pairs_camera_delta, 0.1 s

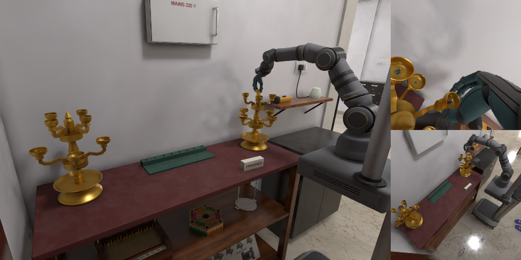R 369 -233 1325, 13 93 33, -29 -29 91, 30, tips 13 17 104, 21 59 105, 6 61 105. Base. Camera 523, 1 -95 -32

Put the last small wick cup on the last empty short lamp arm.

position x=+0 y=+8 z=+2 rotation rx=+0.2 ry=+0.0 rz=-0.1 grip=-15 thumb thumb_x=+1 thumb_y=+14 thumb_z=-3 index index_x=-1 index_y=-5 index_z=-1 middle middle_x=+0 middle_y=-7 middle_z=-2 | base forward=+0 left=+0 turn_left=+0.0
